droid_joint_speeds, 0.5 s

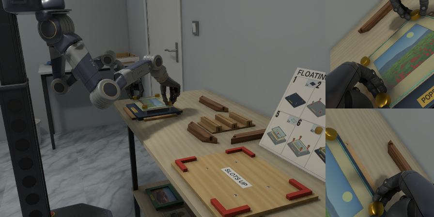R joints 34 38 -63 85 31 -65 4, 552 -96 62, -1 0 -100, 89 46 -1, 19, tips 14 30 124, 24 65 125, 6 64 125, -10 40 65, -21 39 59. L joints 55 7 -81 112 -5 -78 20, 430 88 61, -1 0 -100, -99 12 1, 19, tips 15 -31 123, 24 -65 125, 6 -65 125, -10 -40 65, -21 -39 59. Torso joints 635. Base. Camera 46 -1469 463, 31 91 -28, 94 -34 -5

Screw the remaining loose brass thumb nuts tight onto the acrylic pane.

[-0.83, 0.01, 0.33, -0.21, -1.20, -0.93, 2.25, 0.98, 0.003, 0.022, -0.011, -0.003, -0.013, -0.003, -0.002, -0.014, -0.004, 0.000, 0.000, -0.007, 0.002, -0.001, -0.005, -0.09, 0.90, 0.15, -0.44, 2.04, 0.06, -1.89, 0.97, 0.000, -0.015, -0.005, -0.001, 0.008, -0.003, 0.000, 0.007, -0.003, 0.000, 0.000, -0.007, 0.002, -0.003, -0.006, 0.000, 0.000, 0.000, 0.000]
